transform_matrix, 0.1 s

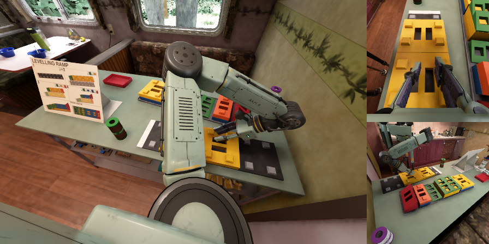R 567 -63 89, 1 71 -70, 100 0 1, 32. Base. Head 14 50. Camera 231 18 542, 62 15 -77, 24 -97 0
matrix: -0.005 1.000 0.011 0.567 0.702 -0.005 0.713 -0.063 0.713 0.011 -0.701 0.089; gripper: 0.032
base: 0.000 0.000 0.000
head: 0.243 0.873

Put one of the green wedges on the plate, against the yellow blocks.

matrix: 0.015 1.000 0.023 0.603 0.711 -0.027 0.703 -0.029 0.703 0.006 -0.711 0.103
